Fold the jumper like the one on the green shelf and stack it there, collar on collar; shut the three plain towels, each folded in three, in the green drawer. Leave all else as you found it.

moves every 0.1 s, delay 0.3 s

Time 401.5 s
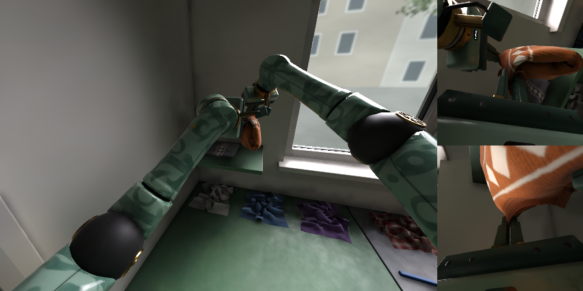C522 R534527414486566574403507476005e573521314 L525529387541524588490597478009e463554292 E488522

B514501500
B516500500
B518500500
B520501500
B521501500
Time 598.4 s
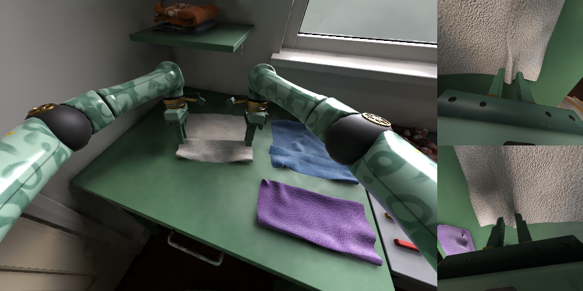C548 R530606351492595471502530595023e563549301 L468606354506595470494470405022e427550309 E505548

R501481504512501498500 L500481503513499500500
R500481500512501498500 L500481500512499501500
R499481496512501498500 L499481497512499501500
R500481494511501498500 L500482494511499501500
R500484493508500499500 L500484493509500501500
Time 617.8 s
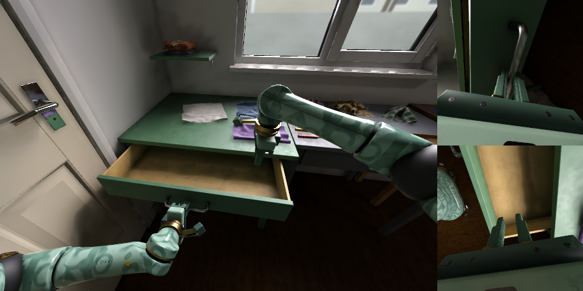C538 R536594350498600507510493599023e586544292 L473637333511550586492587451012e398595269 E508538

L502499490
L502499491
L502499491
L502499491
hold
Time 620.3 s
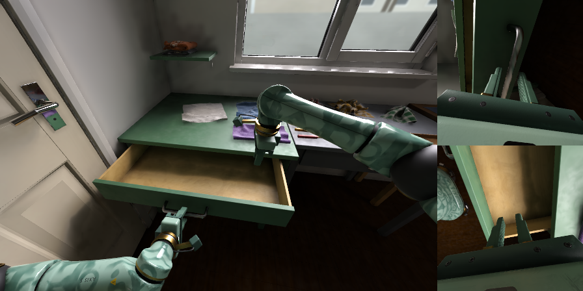C538 R536594350497600507510493599023e586545293 L472635322513551585492586450033e395595265 E508538

L502475491485500502500e505498511
L503475492484500502497e510500515
L504475494484500502500
L504477496484500502500
L505477498484500502500
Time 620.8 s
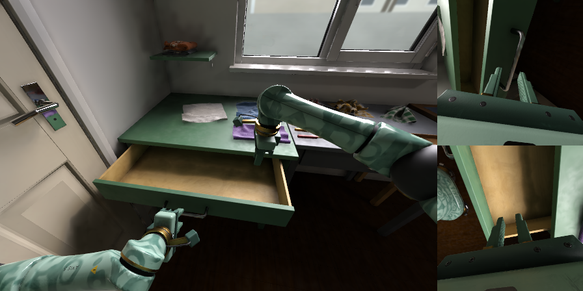C538 R536594350498600507510493599023e586545293 L472623315511568572491573432033e394595265 E508538

L507477500484500502500
L509477503484501502500e519482540
L509478504484501502500e511464547
L509479504484500503497e507455545
L509480505484500503500e507455538
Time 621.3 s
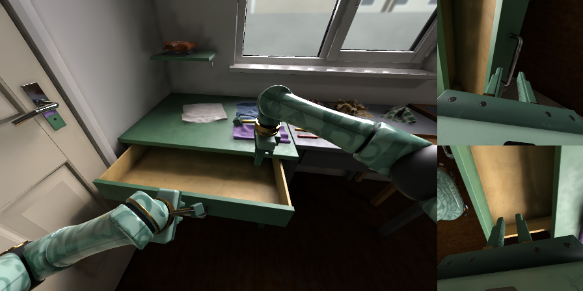C538 R536594350498600507510493599023e586545293 L475611314509587549489550414030e405596276 E508538

L509481508484500502500e509462529
L510483512484500502500e513470523
L511483516484500502500e516472521
L512484518485500501500e516471519
L511487517487500501500
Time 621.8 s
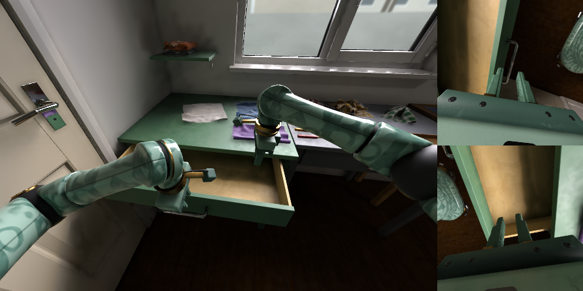C538 R536594350498600507510493599023e586545293 L479601318504597522487523404027e409575296 E508538

L507491513491500501500
L504495507496500500500
hold
hold
hold
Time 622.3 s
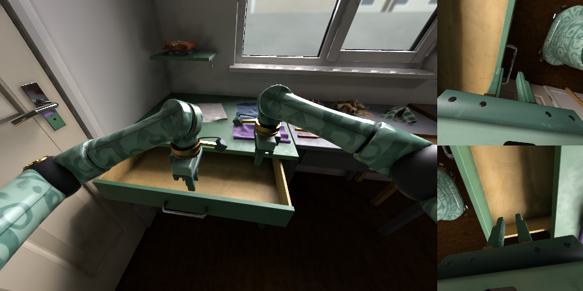C538 R536594350498600507510493599023e586544293 L484595326501600500487500401027e418562305 E508538

E496507
E484528
E472549
E467557
E475544
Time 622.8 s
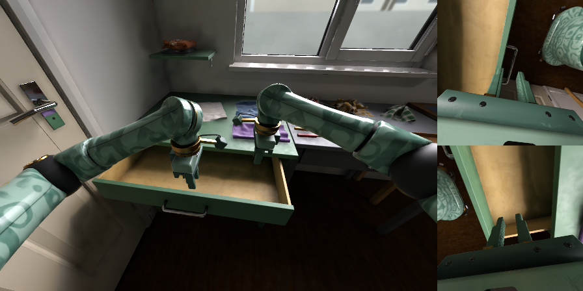C539 R535594351497600507509493599023e586544293 L483595326502600500488500401027e418562305 E507539

hold
hold
hold
hold
hold
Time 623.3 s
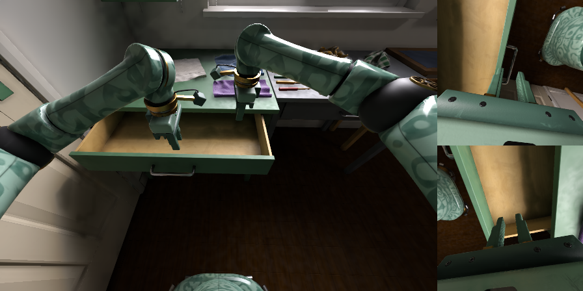C551 R520590356497600507496493600023e577540306 L472591326502600500500500400027e409558296 E500552

hold
R503500501 L501500508
R507500503 L502500518
R511501505499501499500 L503501529501500501500e514497507
R513502506499502499503 L504501537e518496509
R514502507 L504500541502500500500e523500509
R515503508500501499500 L504501542503500500500
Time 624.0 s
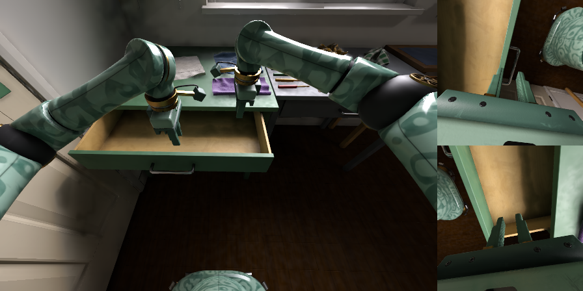C552 R522590358497600506496493600023e578541306 L472591331501600500501500400027e412558298 E500552

R515502507499501498500 L504501542
R514502506 L504501540502500501500
R511501506500501499500 L503501533
R509501504500501499503 L503500523503500500500
L501499512503500500500
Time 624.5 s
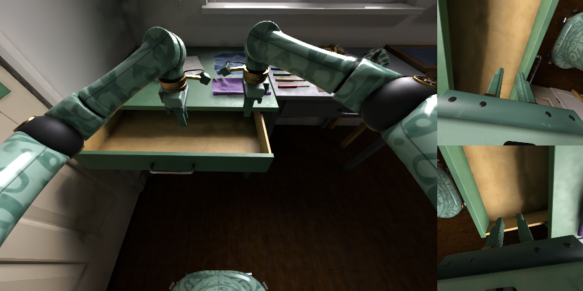C552 R528591361499600505498495600026e579541306 L474592351501600502500502400027e424557302 E500552

hold
hold
hold
hold
hold
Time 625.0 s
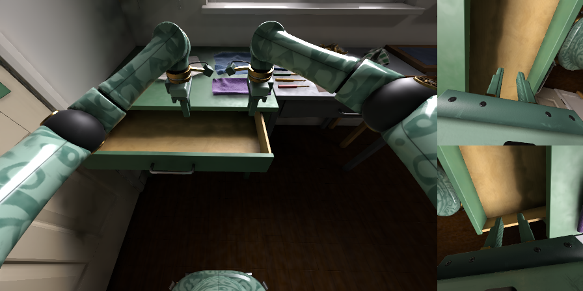C552 R532592363500600504499496600029e579541306 L475592362500600504500504400027e433556304 E500552

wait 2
B502499500
B503499500
B503499500
B504499500
R500499499 B505498500
B506498500
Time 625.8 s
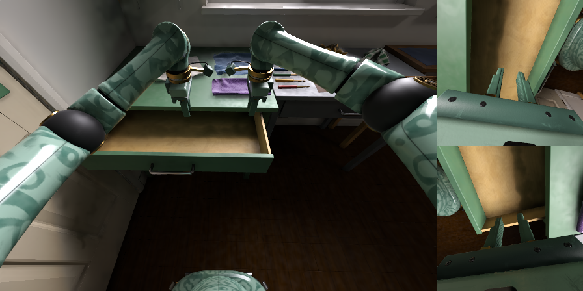C552 R532592363500600504499496600029e579541306 L474592362500600504500504400027e433556304 E500552

B507498500
B507497500
B508497500
B509497500
B509496500
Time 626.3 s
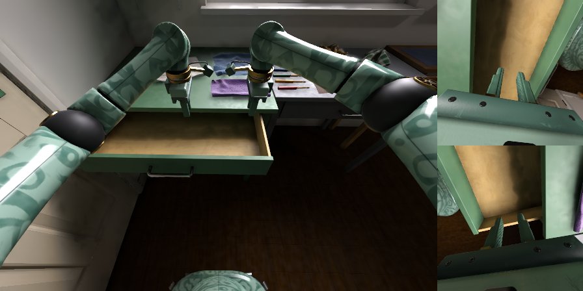C552 R532592363500600504499496600029e580541306 L475592362500600504500504400027e433556304 E500552

B510496500
B511496500
B511496500
B512496501
B513495501
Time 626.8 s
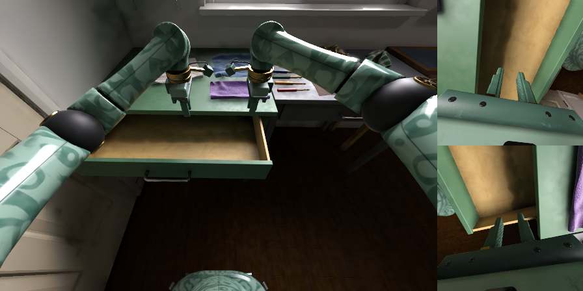C552 R532592363500600504499496600029e579541306 L474592362500600504500504400027e433556304 E500552

B513495500
B514495500
B515495500
B515494500
B515494500
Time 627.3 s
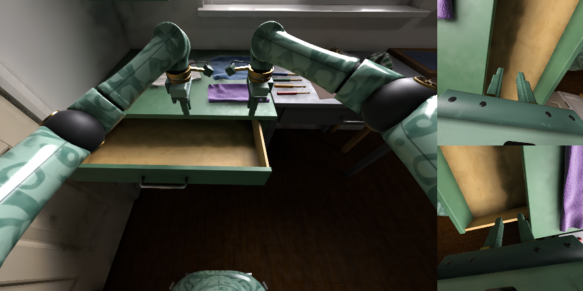C552 R532592363500600504499496600029e579541306 L474592362500600504500504400027e433556304 E500552

B516494500
B516494500
B517494500
B517494500
B517494500
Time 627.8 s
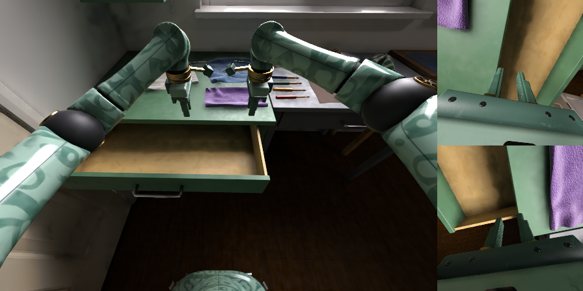C552 R532592363500600505499495600029e579541306 L474592362500600504500504400027e433556304 E500552

B517494500
B518494501
B518493501
B518493500
B518493500
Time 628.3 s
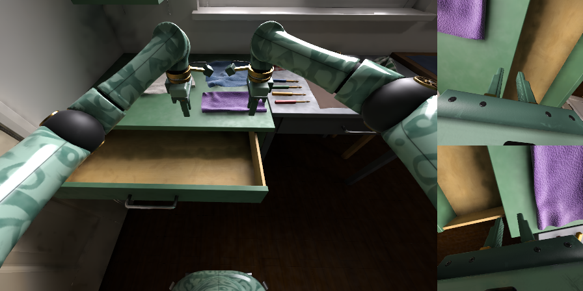C552 R532592363500600504499496600029e579541306 L474592362500600504500504400027e433556304 E500552

B518493500
B518494500
B518494500
B518493500
B518493500
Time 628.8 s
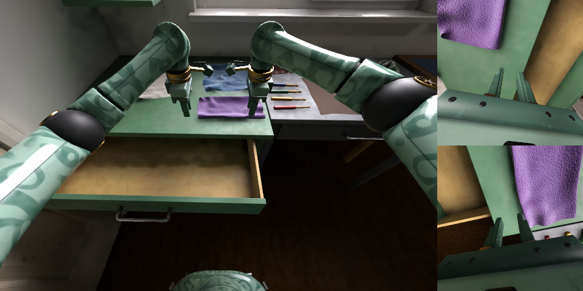C552 R532592363500600504499496600029e580541307 L474592362500600504500504400027e433556305 E500552

B518493500
B518494500
B518494501
B517494501
B517493500
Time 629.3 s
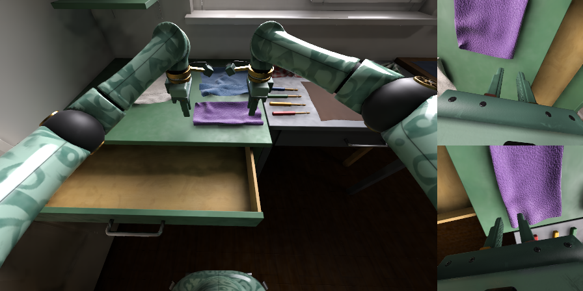C552 R532592363500600504499496600029e580541307 L475592362500600504500504400027e433556305 E500552

B517494500
B516494500
B516494500
B515494500
B515494500
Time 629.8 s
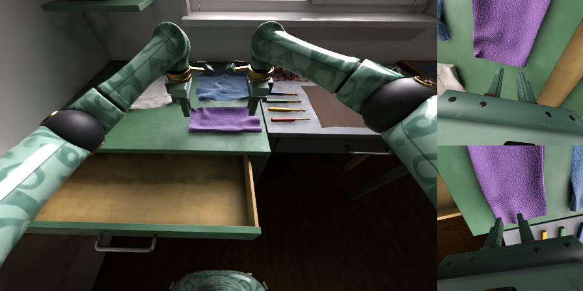C552 R532592363500600504499496600029e579541306 L474592362500600504500504400027e432556304 E500552

B515495500
B514495500
B513495500
B513495500
B513496500
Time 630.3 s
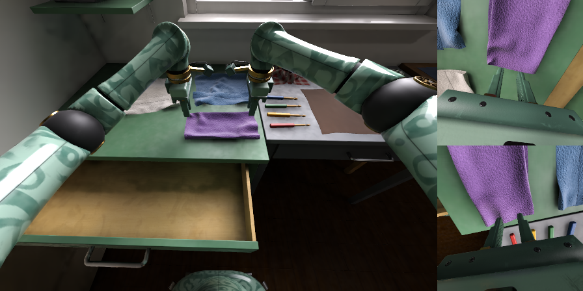C552 R532592363500600504499496600029e579541306 L474592362500600504500504400027e433556304 E500552

L500500500 B512496501
B511496501
B510496500
B509496500
B509497500
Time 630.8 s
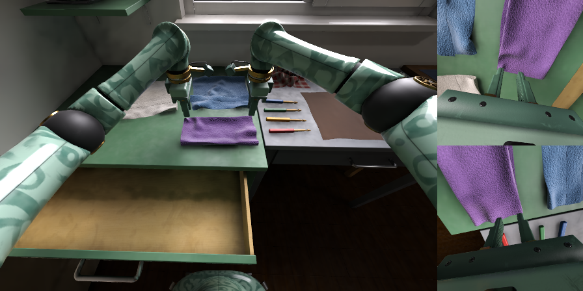C552 R532592363500600504499496600029e579541306 L475592362500600504500504400027e433556304 E500552

B509497500
B508497500
B506498500
B506498500
B505498500
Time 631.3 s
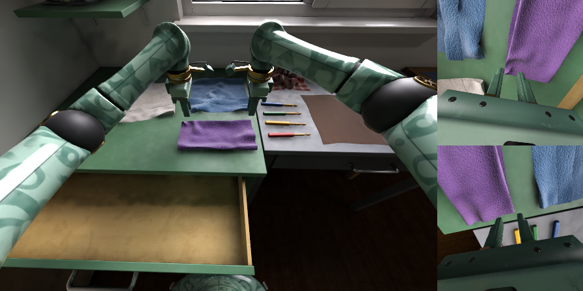C552 R532592363500600504499496600029e579541306 L475592362500600504500504400027e433556304 E500552

B504498500
B503499500
B503499500
hold
hold
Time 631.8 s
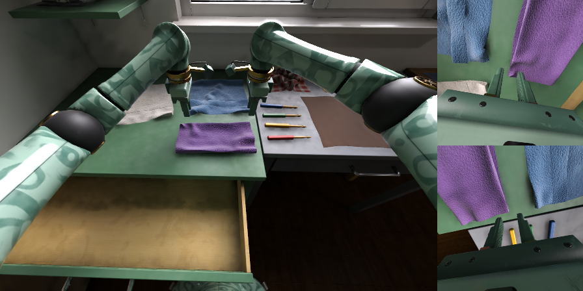C552 R532592363500600504499496600029e579541306 L475592362500600504500504400027e433556304 E500552

hold
hold
hold
hold
B502500501
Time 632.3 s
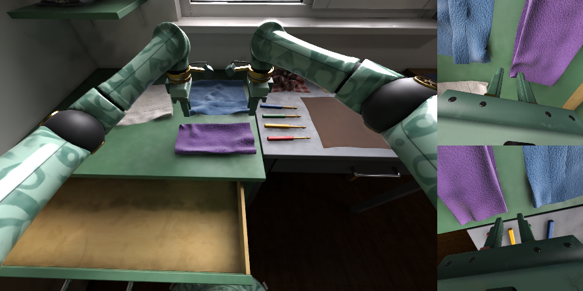C552 R532592363500600504499496600029e579541306 L475592362500600504500504400027e433556304 E500552

B506499503
B509499504
B511499505
B510499505
B507499503
hold
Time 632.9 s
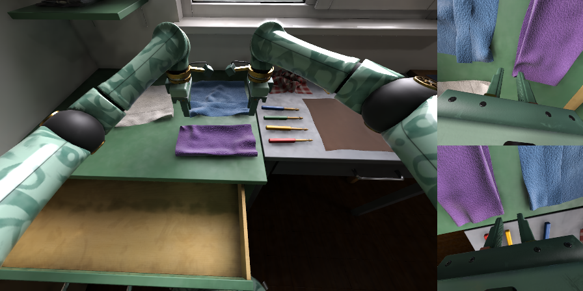C552 R532592363500600504499496600029e579541306 L475592362500600504500504400027e433556304 E500552

hold
hold
hold
hold
hold
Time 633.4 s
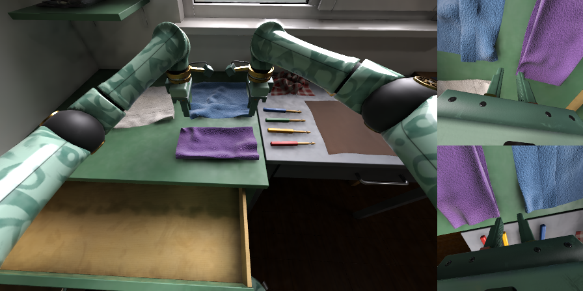C552 R532592363500600504499496600029e579541306 L475592362500600504500504400027e433556304 E500552

R501501504 L501501504
R502503509500501500500 L502503509500501500500
R502507514 L504506513
R502510517500501500500 L504509516500501500500
R502512516500502500500 L504512516501501500500
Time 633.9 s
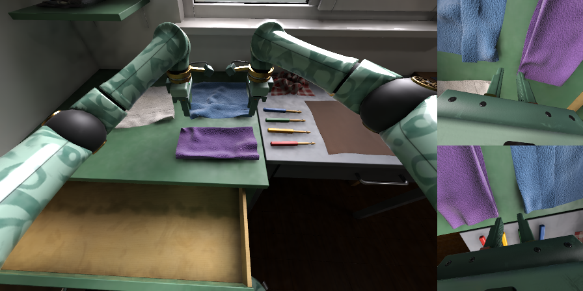C552 R532593365500600504500496600029e579542306 L475593363500600504500504400027e434556304 E500552

R502513515501502500500 L503514514501501500500
R502512511 L502512511501501500500
R502510507 L501509507
R501505503 L501505503
hold
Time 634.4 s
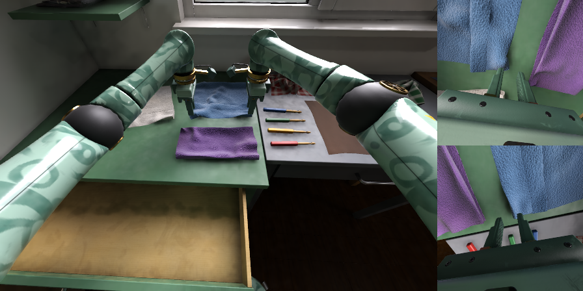C552 R534599373500600504502496600029e569544307 L476599371500600504498504400027e443554305 E500552

L500499500
hold
hold
R500501501 L500501500
R499503502 L500503500
R498506502 L500506500500500499500
